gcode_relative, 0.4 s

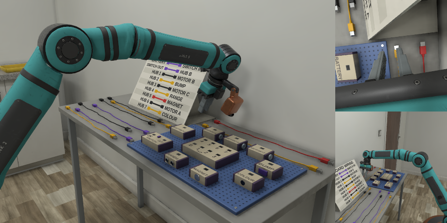R 816 -475 843, 18 37 -91, 91 -41 1, 22. Camera -285 -760 1199, 88 35 -31, 37 -93 0

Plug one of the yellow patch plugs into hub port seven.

G91 G1 X4.8 Y-7.1 Z-21.4 A0.3 B0.0 C-1.8 S22.4
